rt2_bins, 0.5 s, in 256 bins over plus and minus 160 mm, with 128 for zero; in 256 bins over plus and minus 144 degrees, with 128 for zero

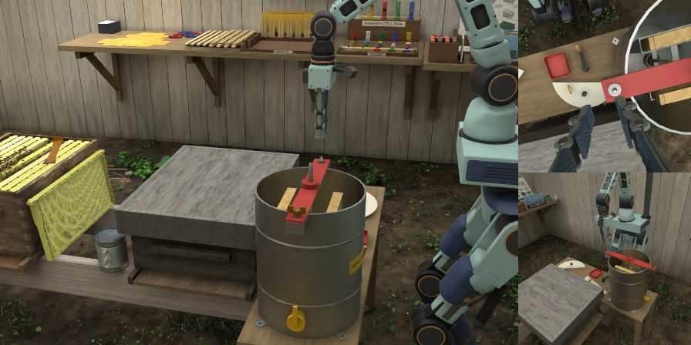R 469 79 457, 0 0 -100, 1 100 0, 34. Base. Camera 232 1605 1000, 24 -88 -40, -97 -25 -2

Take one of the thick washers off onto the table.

0 125 141 130 128 128 128 193 128 128 128
